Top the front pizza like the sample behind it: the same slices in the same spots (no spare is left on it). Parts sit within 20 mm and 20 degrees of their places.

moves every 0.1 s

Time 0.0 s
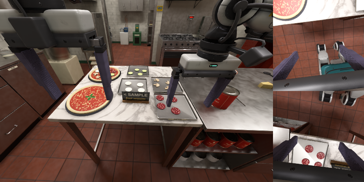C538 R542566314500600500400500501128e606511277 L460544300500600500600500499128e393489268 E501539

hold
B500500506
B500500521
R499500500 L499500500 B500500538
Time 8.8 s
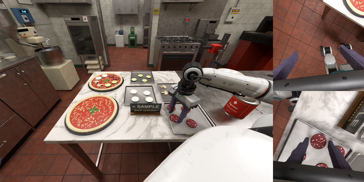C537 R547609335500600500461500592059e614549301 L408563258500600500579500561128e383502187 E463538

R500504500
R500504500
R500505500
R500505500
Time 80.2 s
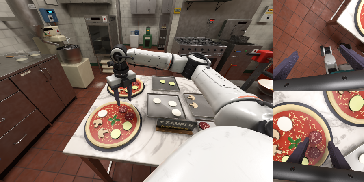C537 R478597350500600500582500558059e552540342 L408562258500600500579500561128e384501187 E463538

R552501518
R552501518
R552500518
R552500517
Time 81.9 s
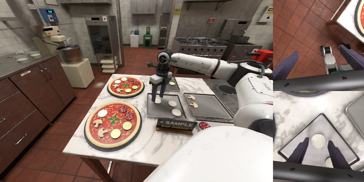C537 R529607367500600500581500558059e592542327 L408562258500600500579500561128e384501187 E463538

R500512500
R500508500500500500496
R500504500
R500501500500500500497
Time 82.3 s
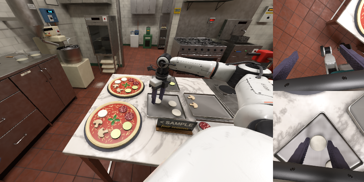C537 R528611368500600500581500558055e592543327 L408562258500600500579500561128e384501187 E463538

hold
R500500500500500500497
hold
hold
R500500500500500500496
R500500500500500500509
hold
R500500500500500500497
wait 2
R500500500500500500496
R500500500500500500509
hold
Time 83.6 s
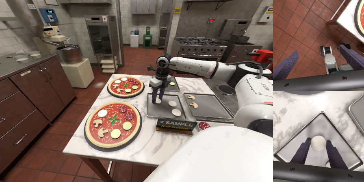C537 R529611368500600500581500558049e592543327 L408562258500600500579500561128e384501187 E463538

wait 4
R500499500500500500509
hold
R500500500501500500509
hold
hold
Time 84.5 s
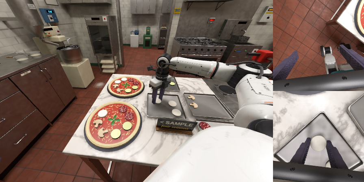C537 R529611368500600501581500558049e592543327 L408562258500600500579500561128e384501187 E463538

R500500500500500500509
R500498500
R499489499
R497479499500499500500
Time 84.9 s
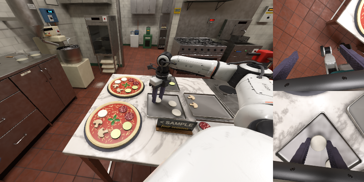C537 R528607367500600501581500558049e592543327 L408562258500600500579500561128e384501187 E463538

R485472496499494500500
R470472492499489500500e480493515
R457480489500485499500e471494519
R450491486500482500500e466498519
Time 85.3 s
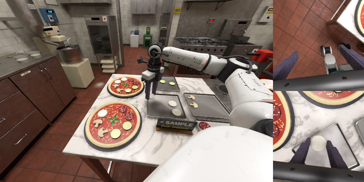C537 R516597364500600500572500570050e584540332 L408562258500600500579500561128e384501187 E463538

R448497486500481500500e462500518
R448499486500481500500e459500517
R448500486500481500500e458500514
R448500486500481501500e457500511
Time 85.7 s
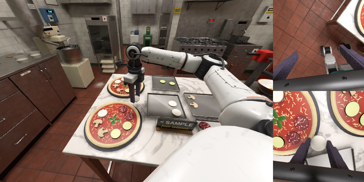C537 R490597357501600500545500589050e565540339 L408562258500600500579500561128e384501187 E463538

R449500486500481501500e456499508
R449501486500481501500e455499505
R450501487500482501500e455499502
R455501488500484500500e458499499
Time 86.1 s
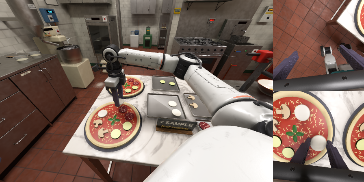C537 R471597351500600500521500598050e544540342 L408562258500600500579500561128e384501187 E463538

R467505491501488501500e469501499
R479509494501492501500e483503498
R490506498
hold
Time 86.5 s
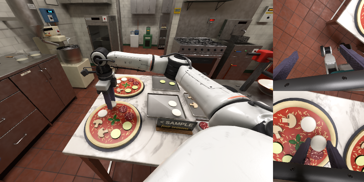C537 R460600348500600500508500600050e534540341 L408562258500600500579500561128e384501187 E463538

hold
hold
R500508499
R500516499
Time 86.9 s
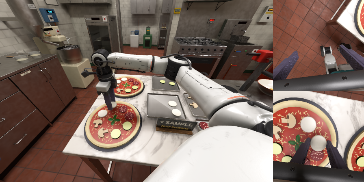C537 R460602348500600500508500600050e535541341 L408562258500600500579500561128e384501187 E463538

R500518500
R500515500
R500511500
R500507500500500500510
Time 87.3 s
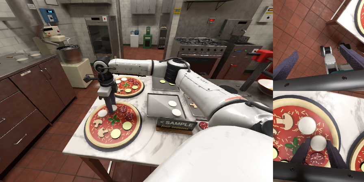C537 R460608348500600500508500600050e535544341 L408562258500600500579500561128e384501187 E463538

R500503500
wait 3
R500500500
hold
hold
R500491500
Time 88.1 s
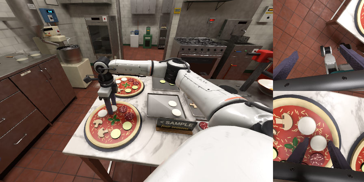C537 R460608348500600500508500600060e535545341 L408562258500600500579500561128e384501187 E463538

R500480499500500500540
R501469496499500500540
R501462492499500500540
R502458486500500500540
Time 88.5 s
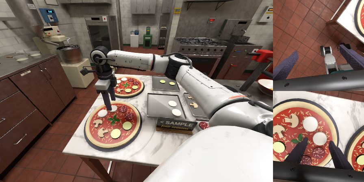C537 R460596346500600500508500600076e535539341 L408562258500600500579500561128e384501187 E463538

R503457480500499500540
R505458475500500500530e503472498
R505460472e504465496
R505464472e502466494
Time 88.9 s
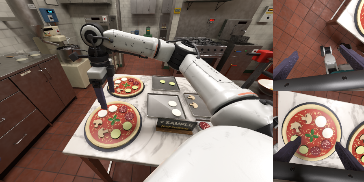C537 R462577336499600500508500600116e536527340 L408562258500600500579500561128e384501187 E463538

R505469474e502470493
R504477479e503476494
R502484485e500483495
R501492492e499493498
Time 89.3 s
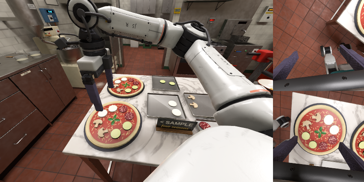C537 R464566327500600500508500600127e537516337 L408562258500600500579500561128e384501187 E463538

hold
hold
hold
hold
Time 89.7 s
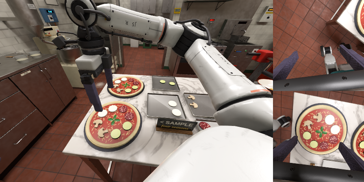C537 R464566326500600500508500600127e536516337 L408562258500600500579500561128e384501187 E463538

hold
hold
hold
hold
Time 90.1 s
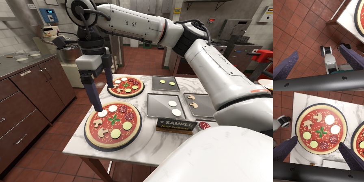C537 R464566326500600500508500600127e536516337 L408562258500600500579500561128e384501187 E463538

hold
hold
hold
hold
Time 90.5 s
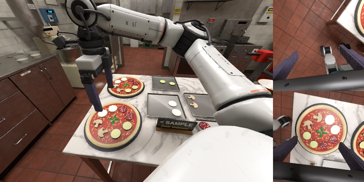C537 R464566326500600500508500600127e536516337 L408562258500600500579500561128e384501187 E463538

done
